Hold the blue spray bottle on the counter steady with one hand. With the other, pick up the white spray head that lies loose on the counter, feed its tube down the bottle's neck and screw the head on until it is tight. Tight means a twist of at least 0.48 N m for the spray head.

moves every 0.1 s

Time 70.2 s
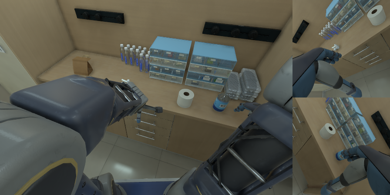C547 R602625336500600500498500600080t513490603i518589604m503590605r489590602e552526277 L492619342500600500502500400080t513510603i518411604m503411605r489410602e474524253

R500499499 L500499499
R500501499 L500501499
R499506499e500506500 L500506499e500506500
R499512499e499514499 L499512499e500514499
R500517498e499519499 L499518499e500520499
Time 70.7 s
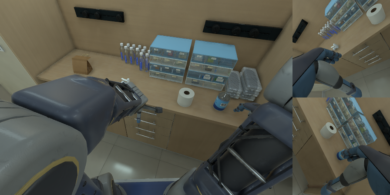C547 R603628335500600500498500600080t513490603i518589604m503590605r489590602e553529277 L492623343500600500502500400080t513510603i518411604m503411605r489410602e475527253

R500522498e501521501 L500522499e501521501
R500526499e503522502 L500526499e502521504
R500525499e503522502 L500525499e502521503
R500521499e501521500 L500521499e501521501
R499519499e499520500 L500519498e500521500
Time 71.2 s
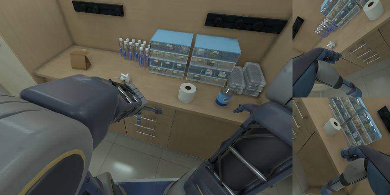C547 R603627335500600500498500600080t513490603i518589604m503590605r489590602e554526278 L492622343500600500502500400080t513510603i518411604m503411605r489410602e475524255

R500517499e499520500 L500518499e499520499
R500518499e499520499 L500519499e499520499
R500519499e500521499 L500519499e500521500
R499521499e500521500 L499521499e500521500
R499520499e499521500 L499520499e500521500
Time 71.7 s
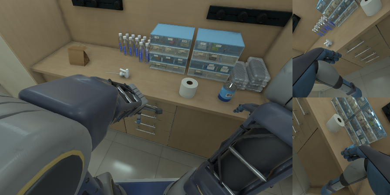C546 R603629340500600500497500600080t513490603i518589604m503590605r489590602e554528282 L492624347500600500503500400080t513510603i518411604m503411605r489410602e476526258

R500520499e500521500 L500520499e500521500
R500519499e500521500 L500520499e500521500
R500520499e500521500 L500520499e500521500
R500517499e498520499 L500517499e499521498
R500512499e496518498 L500512499e497520495
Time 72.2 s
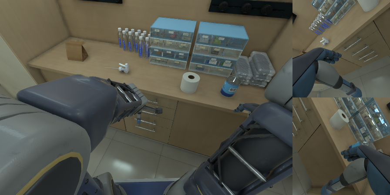C546 R603624339500600500498500600080t513490603i518589604m503590605r489590602e554525281 L492618346500600500502500400080t513510603i518411604m503411605r489410602e475522258

R499505499e497510498 Le497511496
L500501498
hold
L499500499
hold
hold
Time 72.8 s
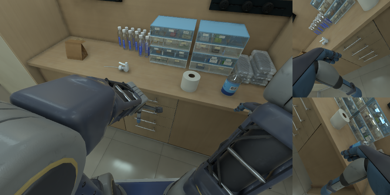C546 R602623335500600500498500600080t512490603i518589604m503590605r489590602e552525277 L491618342500600500502500400080t513510603i518411604m503411605r489410602e473523253

Rt500498500i500502499m500501500
Rt500493497i500509496m500505498r500503499
Rt500486492i500515491m500513492r500509495
Rt499483489i500517489m500517488r500513492
Rt500486489i500514489m500512491r500517488
Ri500508493m500509493
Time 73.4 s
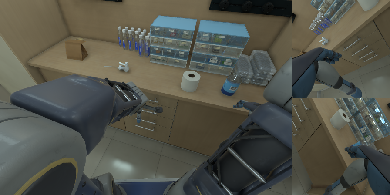C546 R602623335500600500498500600080t512471591i518606595m503607594r489606592e552525277 L491618342500600500502500400080t513510603i518411604m503411605r489410602e473523253

Ri500506493m500505496r500508493
Rr500503497
hold
Rt500501500i500497501m500497502r500497502 Lt500498501i500502501m500502500r500502500
R503499501501501502500t500508507i500488509m500488509r500488509 L499499505501501500500t500489501i500512501m500512500r500512500
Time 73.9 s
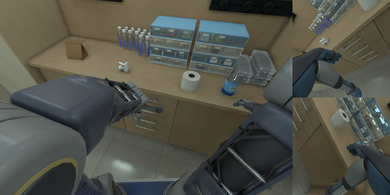C546 R602623335500600500498500600080t513469590i518608591m503609592r489609589e552525277 L491618342500600500502500400080t513509604i518413605m503412605r489412602e473523253

R507498504503503504500t500510509i500496504m500497503r500494505 L498498514502504501500t500489501m500512500r500512500
R511497509506505508500t500510506i500496502m500498500r500496504 L496497524502506501500t500494500i500504500m500505500r500504500
R515495513507507510500t500500499i500496503m500495503r500496503 L495496533503508502500t500498500i500500499m500501500r500503500
R517495515508509512500t500501500m500495503 L495496540504509502500t500487501i500507501m500504500
R518496516509509513500t500498499m500496503 L494495543505509503500t500497500i500501500m500501500
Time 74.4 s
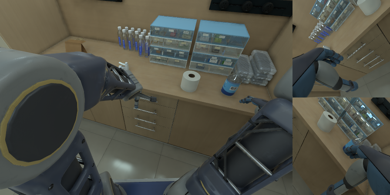C546 R609621342483598513512489599080t513478596i517599598m503600598r489600597e560528280 L489616360497600506488505401057t513494605i518425606m503423605r490422602e469522267

R519496517510509514500t500500501m500498502 L494495543505508503500t501484500i500508501m500505500
R519496517510510514500t500501501 L494496543505508503500t500505499i500498499m500501500
R518497517509510513500t500506503i500496501m500499500 L494496544505508504500m500499500
R518498517509509513500t500500499i500499500m500499500 L493496544505507504500m500498500
R518498517509509513500t500501500 L493497543505506504500m500499500
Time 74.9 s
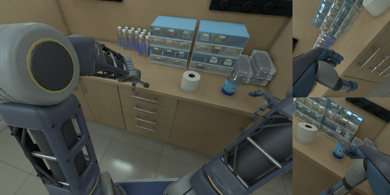C546 R619620353463586534533478592080t513480598i517596599m503598600r489599597e572534285 L486615385492599515474512404061t513497604i518424605m503423605r490423602e459526288

R518498517509509514500t501500500i500502499 L493498543506506505500
R518499517510510514500t502500501 L494498544506505505500
R517500518510510513500t501500501 L494499544505505505500
R516500518509509513500t499500500m500501500 L493500543505504505500e490518533
R516501518509509513500 L492500543506504506500e492520532
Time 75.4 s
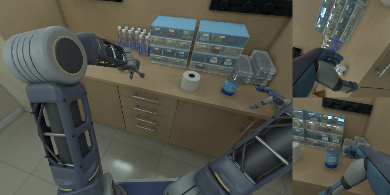C546 R628619364451568555554474580080t513481598i517598599m503599600r489599597e583542289 L482615409484595525463518409062t513498604i518423605m503423605r490423602e455534306

R516503518509510513500 L493501544506503506500
R516504519509510514500 L493503544505503507500
R515504520510509514500 L493504544505502507500
R514506519510509513500 L493505543505502507500
R512508519509510513500 L494507542505502508500
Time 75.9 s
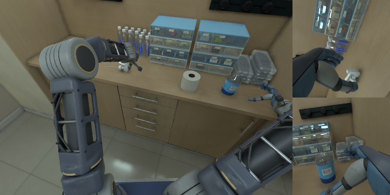C546 R636621374448545572572478566080t513481598i517598599m503599600r489599597e593552293 L479617432474591534457521412062t513498604i518423605m503423605r490423602e453547323

R511510519509510513500 L492510542505501508500
R510511519509509513500 L492513542505500508500
R508514519509509514500 L491516541505500509500
R506516518509510514500 L492520537504500510500e509541529
R503518516509510513500 L492525534504499510500e510543526
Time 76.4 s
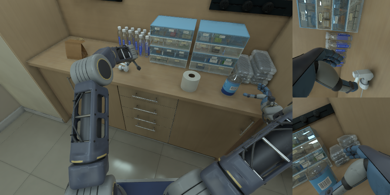C546 R641628386455517588588490547080t513481598i517598599m503599600r489599597e600563297 L474627456458581541453519414062t513498604i518423605m503423605r490423602e457566339

R501518513508508511500 L492527527504499509500
R499517510507507510500 L493526519503499508500
R498513507506506508500 L495521511502499506500
R498509505504504506500 L496517505502499504500
R498505502502502503500 L498510502501499503500
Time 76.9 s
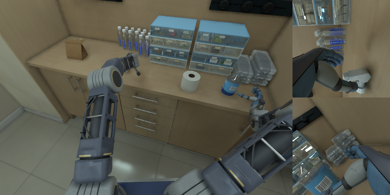C546 R641636391463501593593500537080t513481598i517598599m503599600r489599597e604573302 L470640465448574543452517414062t513498604i518423605m503423605r490423602e463582347

R499501500501501501500
hold
hold
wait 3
R499497498 L499498498
hold
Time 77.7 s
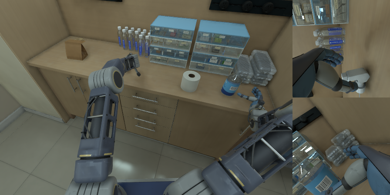C546 R641636391464500593593500536080t513481598i517598599m503599600r489599597e604573302 L470640465447573543453517414062t513498604i518423605m503423605r490423602e463583347

L499498498
hold
hold
R494498505t500504503i500496503m500495503r500495503 L497503500
R489498512 L493508502499500501500
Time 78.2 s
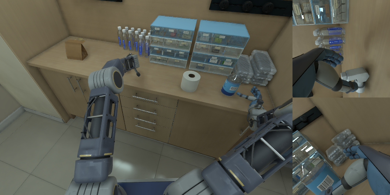C546 R639636393464500593593500536080t513482600i517596600m503597601r489597598e603573302 L469641465447573543453516414062t513498604i518423605m503423605r490423602e463583347

R486498519t500502501i501500500m501500500 L490513505498499501500
R486498524t500513504i500492503m500495502 L489515506
R487498526t500501500i500498501m500499501 L489515507
R489498525 L489513507
R491499521i500502499 L491511506
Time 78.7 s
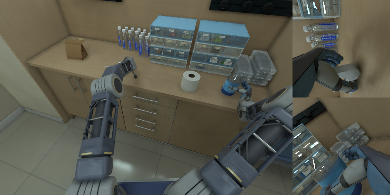C546 R633635406464500593593500536080t513486601i518593602m504594603r489594600e600574310 L464649469446574541453515413062t513498604i518423605m503423605r490423602e462593350

R493498516 L492508504
R495498511 L494506502
R497499507 L496503501
L498501500
R499499500
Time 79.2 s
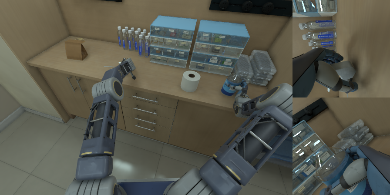C546 R631635411464500593593500536080t513485601i518593601m504594603r489594600e598576313 L462652470446574541453515413062t513498604i518423605m503423605r490423602e461599351

L500499499
hold
Rt500503502i500497502m500495502r500495502 Lt500494500i500506500m500505500r500505500
R499498499t500505502
Rt500505503i500496503m500495502r500495502 Lt500494500i500506500m500505500r500505500
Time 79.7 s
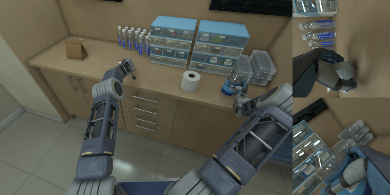C546 R631635411464500593593500536080t513488602i518591603m504590605r490590602e598576313 L462652470446574541453515413052t513493604i518429605m504427605r490427602e461599351

Rt500505502i500495502m500496501r500497501 Lt500495500i500506500m500505500r500505500
Ri500495502m500494500r500494500 Lt500495500i500506500m500505500r500505500
Rt500506501i500495501r500495500 Lt500495500i500505500m500505500r500505500
Rt500501500i500501500m500495500r500495500 Lt500496500i500505500m500505500r500505500
Rt500498499m500495500r500495500 Lt500496500i500505500m500505500r500505500
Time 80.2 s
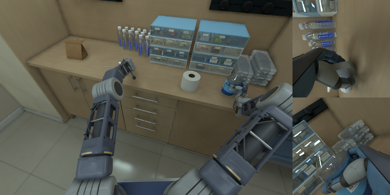C546 R631635411464500593593500536080t513492604i518586605m504583605r490583602e598576313 L462652470446574541453515413038t513486604i518437605m504435605r490434602e461599351

R500499499m500495500r500495500 Lt500496500i500504500m500505500r500505500
Rt500509502i500495501m500499500 Lt500496500i500504500m500505500r500505500
Rt500521503i500489502m500496500 Lt500496500i500504500m500505500r500505500
Rt501530502i500484502m500493500r500496501 Lt500496500i500504500m500505500r500505500
Rt500529501i500487502m500491500r500494501 Lt500496500i500504500m500505500r500505500
